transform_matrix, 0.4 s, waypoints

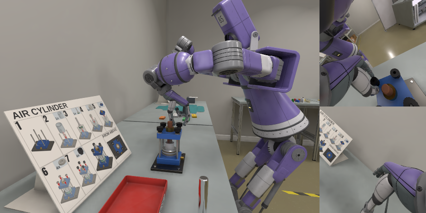R 496 -81 338, 0 0 -100, 100 0 0, 96, tips 15 -12 123, 21 106 124, 4 106 125, -13 107 122. L 442 257 162, 0 -1 -100, 100 2 -1, 17, tips 15 -25 124, 15 -69 125, 6 -44 74, -10 -40 66. Base. Camera 505 1025 350, 2 -99 -16, -100 -2 0
right matrix: -0.001 1.000 0.000 0.496 1.000 0.001 0.000 -0.081 0.000 0.000 -1.000 0.338; gripper: 0.096; thumb: 0.015 -0.012 0.123; index: 0.021 0.106 0.124; middle: 0.004 0.106 0.125; ring: -0.013 0.107 0.122
left matrix: -0.018 1.000 -0.005 0.442 1.000 0.018 -0.010 0.257 -0.009 -0.005 -1.000 0.162; gripper: 0.017; thumb: 0.015 -0.025 0.124; index: 0.015 -0.069 0.125; middle: 0.006 -0.044 0.074; ring: -0.010 -0.040 0.066
base: 0.000 0.000 0.000

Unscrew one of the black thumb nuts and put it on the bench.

right matrix: -0.001 1.000 0.001 0.496 1.000 0.001 0.000 -0.081 0.000 0.001 -1.000 0.338
left matrix: 0.035 0.999 -0.001 0.442 0.999 -0.035 0.001 0.258 0.001 -0.001 -1.000 0.161; middle: 0.006 -0.044 0.073
